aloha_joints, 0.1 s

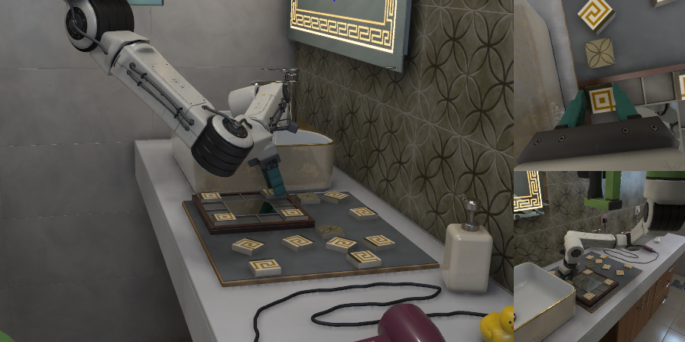R joints 47 55 -96 118 -142 91 61, 733 130 849, 35 4 -93, 10 -99 0, 49. Torso joints 449. Base. Camera 421 -1474 1349, 16 95 -27, 99 -15 3
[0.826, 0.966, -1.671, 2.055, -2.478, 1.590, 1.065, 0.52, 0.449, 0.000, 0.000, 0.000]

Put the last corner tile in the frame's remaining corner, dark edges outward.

[0.827, 0.964, -1.677, 2.051, -2.483, 1.583, 1.064, 0.69, 0.449, 0.000, 0.000, 0.000]
